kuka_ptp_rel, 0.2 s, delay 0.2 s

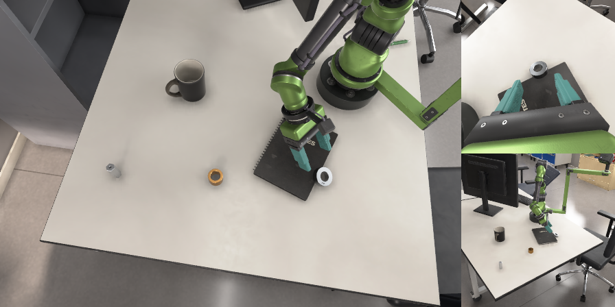R joints -16 14 -17 137 38 60 22, 258 124 78, -8 58 -81, 99 14 0, 65. Camera 590 237 777, -23 -31 -92, -81 59 0

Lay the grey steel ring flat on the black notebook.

PTP_REL {A1 -3.84, A2 0.55, A3 1.35, A4 -2.03, A5 -5.04, A6 -2.04, A7 5.09}
GRIP(75.0)
